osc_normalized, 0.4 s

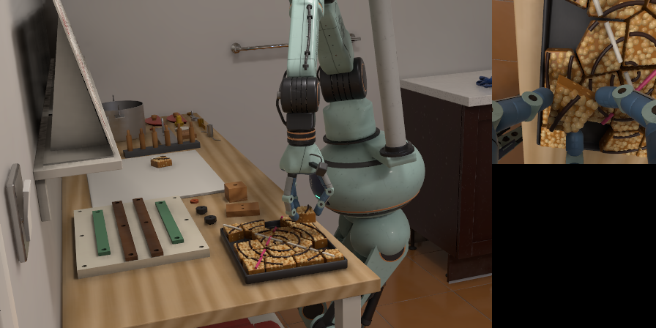R 234 466 935, 1 0 -100, 95 -33 1, 45, tips 0 -30 146, 27 15 147, -26 16 147. Base. Camera 566 1704 1418, -16 -95 -28, -98 19 -6

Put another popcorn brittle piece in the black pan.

[-0.113, 0.363, -0.043, 0.002, 0.000, 0.169, 0.57, 0.000, 0.000, 0.000, 0.000, 0.000, 0.000, 0.000, 0.000, 0.000, 0.000, 0.000, 0.000]
